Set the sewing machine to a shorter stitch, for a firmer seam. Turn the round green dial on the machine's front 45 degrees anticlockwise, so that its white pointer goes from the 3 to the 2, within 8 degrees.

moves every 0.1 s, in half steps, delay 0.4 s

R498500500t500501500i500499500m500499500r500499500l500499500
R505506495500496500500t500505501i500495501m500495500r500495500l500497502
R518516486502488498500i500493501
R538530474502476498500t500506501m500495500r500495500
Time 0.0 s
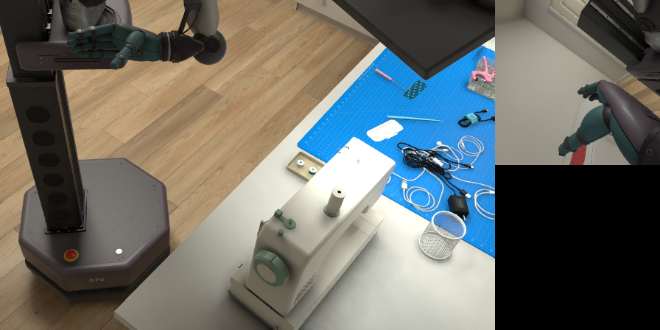C548 R447661460438492422422502562096t515488623i521606624m504606625r487607622l472604602e477600532

R556544464503464495500t500503501i500499500m500499500r500496500l500496502
R567554456503456495500t500512502i500495501m500498500
R572558453503454495500t500501500i500499500m500499500
R572558451503454495500t500508501i500495501m500497500
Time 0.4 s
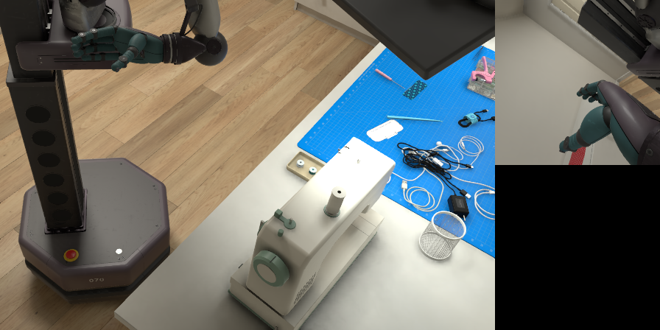C548 R449663458441492419419502559093t515493624i521599625m504602625r488602622l472602604e478601532

R574558451505452495500t500515501i500492501m500495500
R574556451505452495500t500496499i500502499m500499500
R572556451505452495500i500505499
R572556449505454495500
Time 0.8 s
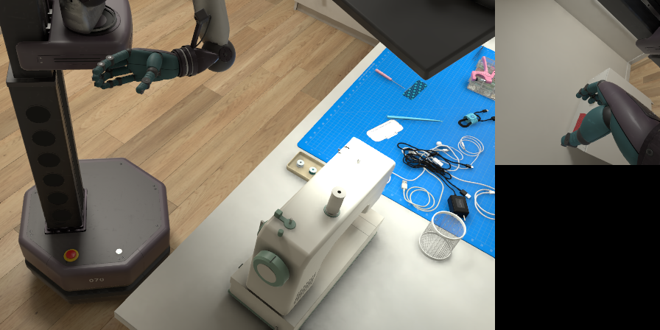C548 R461672450463494407407503537084t515499625i521596626m504600625r488599622l472598605e483605532

R571556447505454493500
R571556447505454493500
R573556447503452495500
R573554447503452495500
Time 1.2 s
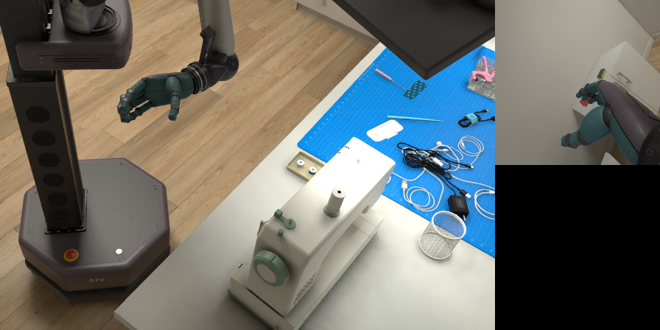C548 R476683441491497400401505509084t515498625i521597626m504598625r488599622l472598606e489611532

R573554445503452495500
R572552443505452495500
R572552443505454495500
R572552441505454495500
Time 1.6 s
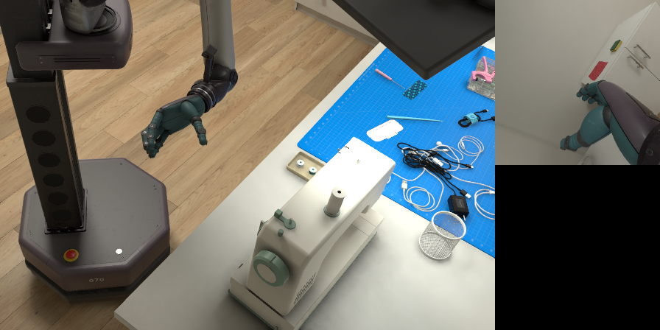C548 R491693431519499402402509481087t515496624i521598625m504598625r488598622l472598606e495618530

R574550441503454495500
R575546438503452495500
R575542436503452495500
R566534442503458495500
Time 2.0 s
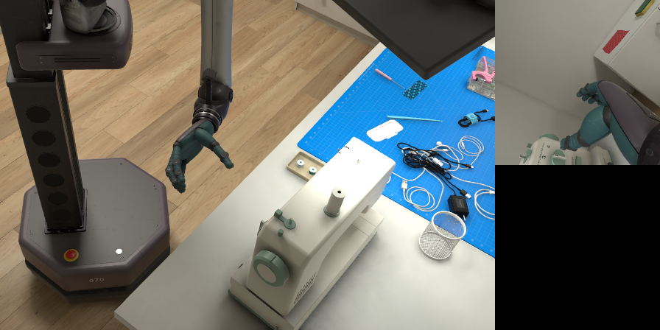C548 R505702422546500411412512454087t515496624i521598625m504598625r488598622l472598606e500626526

R550522453504468497500
R531510469502480498500
R513500485
R503496495500496500500
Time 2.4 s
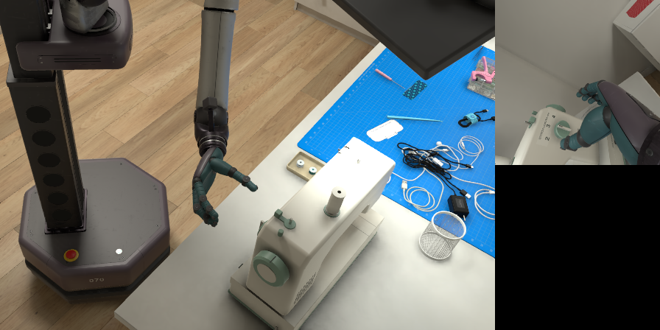C548 R520711412569500428429516432087t515496624i521598625m504598625r488598622l472598606e504636518

hold
hold
hold
hold
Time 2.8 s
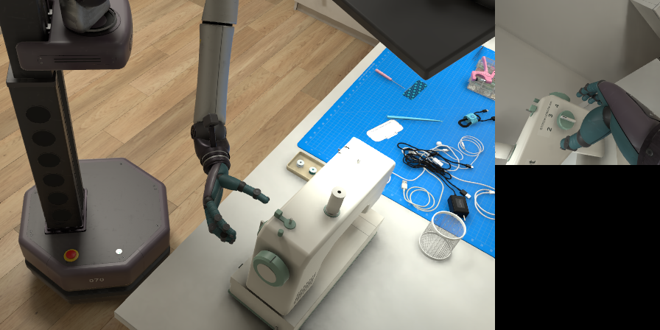C548 R526713407577500437438518424087t515496624i521598625m504598625r488598622l472598606e504640512

hold
R496496503
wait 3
R510500490t500507500i500493500m500493500r500493500l501498501
R525504481t500512500i500488500m500488500r500488500l501494503
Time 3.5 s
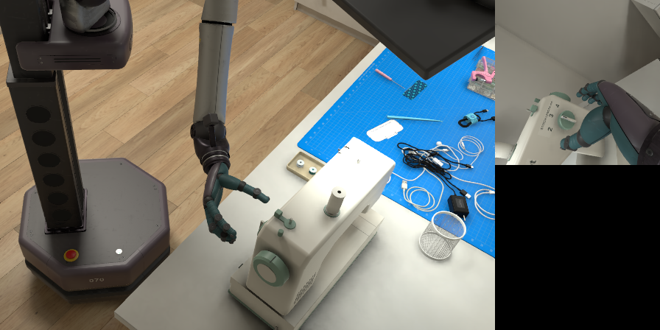C548 R526713407578500437438517424087t515496624i521598625m504598625r488598622l472598606e504640512

R535506473t500512500i500489500m500488500r500488500l501493503
R536506475500500498500t500511500i500489500m500488500r500488500l500491503
R527502480t500511500i500488500m500488500r500488500l500490501
R516500487t500510500i500489500m500488500r500488500l500488500
Rt500509500i500488500m500488500r500488500l500489500
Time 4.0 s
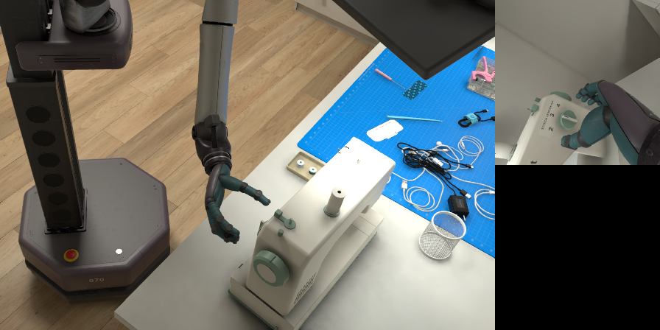C548 R528713405578500437438517424074t515502625i521591626m504592625r488592622l472596607e504641511

R502498498498500500500t500509500i500494500m500493500r500495500l500488500
R500498500493500505500t500509500i500499500m500498500r500495500l500495500
R500496502486500511500t501513497i500492498m500497498r500496500l500494500
R500498502472500524500t502528491i499483495m500492497
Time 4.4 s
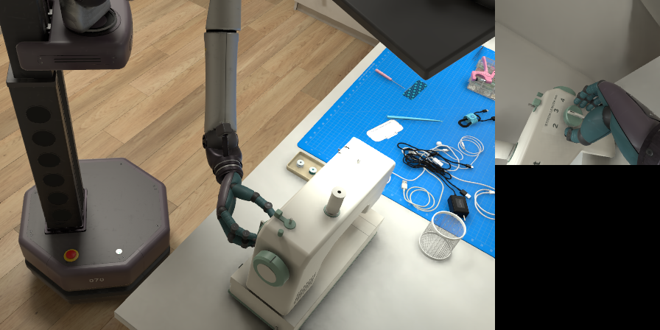C548 R534714401578500437438518424045t515516625i521576626m504576625r488576622l473582609e504643509

R498498500460500532500t503539484i499475492m500487495
R498498500447500543500t503538485
R498496500442500546500t503539484i499473492m501485496r500497500l500496500
R498496500442500546500e517596513
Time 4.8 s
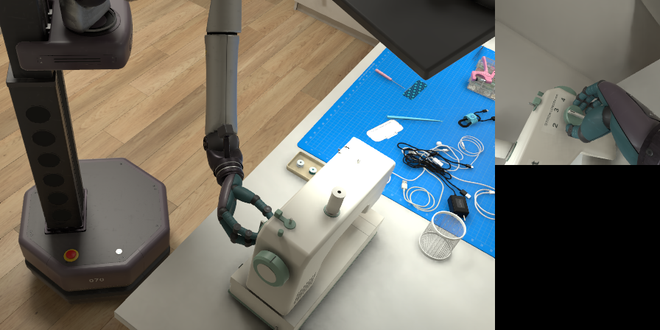C548 R534714401578500437437513423036t516522625i521573626m504572626r488568622l473572609e505645510

R498496500447500543500t502539483
R498498500456500535500t502539484
R498496498468500525500t501535486i500476492m502487495
R498498498482500514500t501533488i500478493m502488496
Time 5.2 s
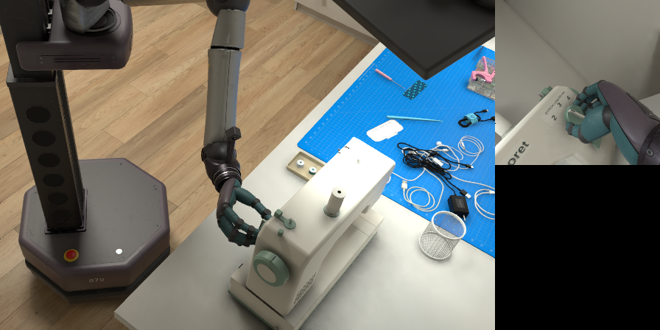C548 R534714401578500437439477425033t516523624i520572625m503571625r488566622l472568609e509658512

Rt501529490i500481495m501489497
R498498500498500500500t502529491i500482495m501490497
hold
hold
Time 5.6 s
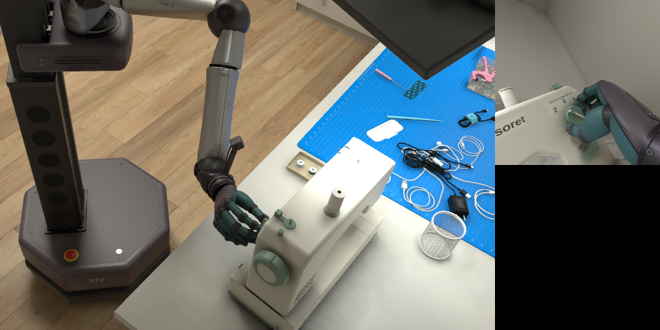C548 R534714401577500437448444436033t515523624i520571626m503570625r488564622l472566609e510672513

R493498504t501522494i499486497m500492498
R487498509t500508498i500495499m500497499
R473498520t500499500i500501500m500501500r500501500l500501500
R456498535t500497500i500503500m500503500r500504500l500504500
R435498552t500496500i500505500m500505500r500506500l500506500
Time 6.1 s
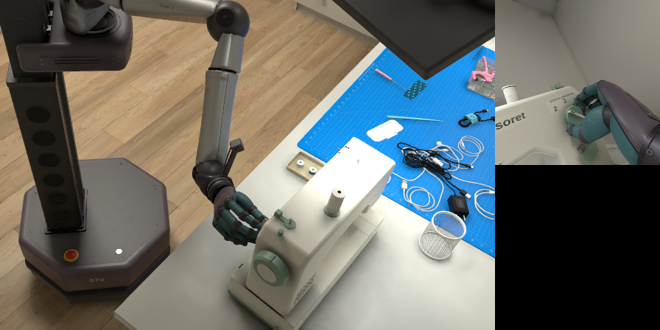C548 R534714401577500437449441438034t515522624i521571626m504570625r488564622l472566609e510673513

R430498559t500485500i500515500m500515500r500521500l499521500
R432500556t500476500i500525500m500521501r500530500l499525498
R439498551i500520500m500520500l500521496
R454498538i500510499m500512499r500514499l502510497
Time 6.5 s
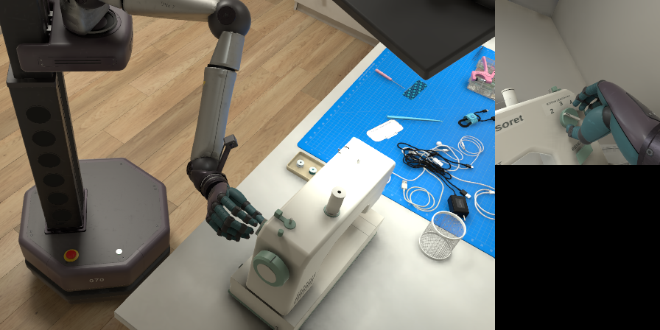C548 R529714405577500437449441438038t515520624i521573626m504573626r488566622l472568609e511672514

R468498525t500497500l501506497
R482498514l500503499
hold
hold
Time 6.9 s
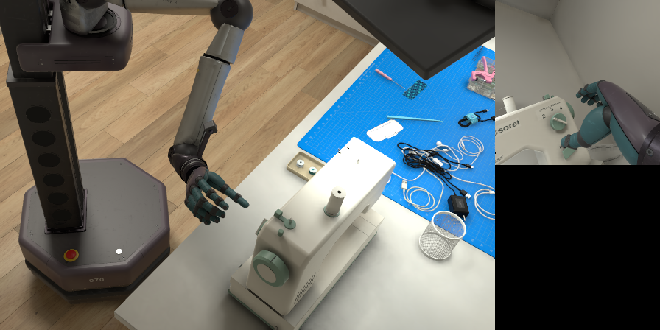C548 R518714414577500437449441438085t515497625i521597626m503595626r488596622l472594607e512671519

hold
hold
hold
hold
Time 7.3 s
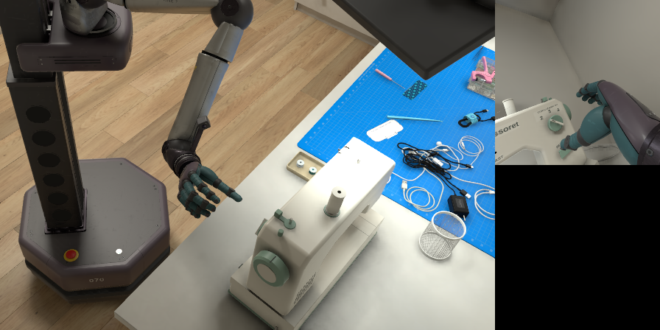C548 R515714417577500437449441438087t515495625i521597625m503598625r487598621l472598606e512670520

hold
hold
hold
hold
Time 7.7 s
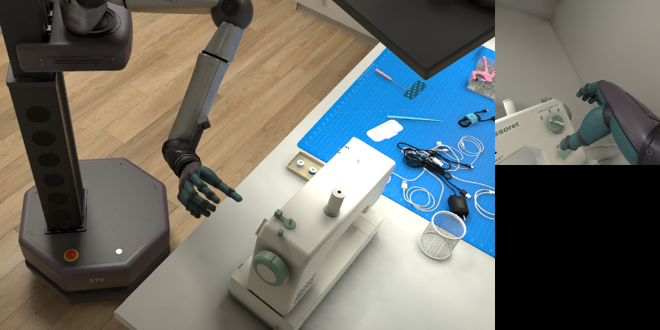C548 R515714417577500437449441438087t515496625i521597625m503598625r487598621l472598606e512670520

hold
hold
hold
hold
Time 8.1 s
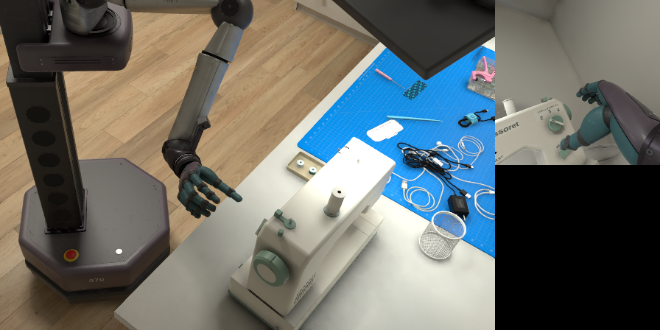C548 R515714417577500437449441438087t515496625i521597625m503598625r487598621l472598606e512670520

done
